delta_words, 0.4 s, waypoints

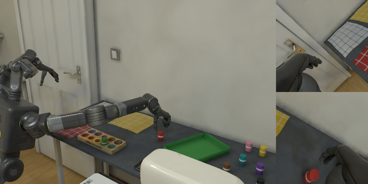R 134 745 1417, 0 100 0, 78 0 63, 59, tips 15 10 124, 24 84 125, 7 84 125, -10 40 66, -22 39 59. L -607 587 1770, 0 100 0, -74 0 -67, 96, tips 15 12 123, 21 -106 124, 4 -106 125, -13 -107 122, -28 -104 102. Base. Camera 831, 0 35 94, 100 0 0

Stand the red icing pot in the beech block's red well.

R left 1 down 20 away 1 close 11t501509500i500495500m500495500r500501498l501500498 L right 0
